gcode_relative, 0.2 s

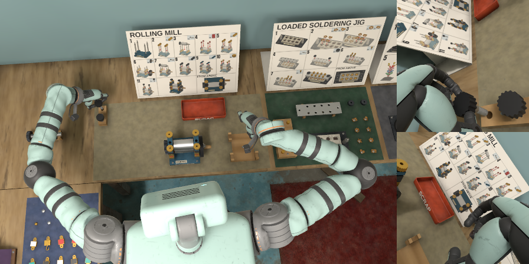R 412 -218 210, -1 0 -100, 93 36 -1, 23, tips 13 15 90, 13 64 92, 5 37 62. L 604 321 78, 0 0 -100, -49 87 0, 15, tips 14 -20 91, 14 -57 91, 5 -37 54. Base. Camera 19 -16 1364, 32 -3 -95, -8 -100 1

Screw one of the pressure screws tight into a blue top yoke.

T1 G91 G1 X0.0 Y0.0 Z0.0 A0.0 B0.0 C0.0 S22.7
T2 G91 G1 X-3.4 Y-5.3 Z28.8 A0.0 B0.0 C0.0 S0.3
T2 M100 (middle) 0.0 -1.0 -1.5
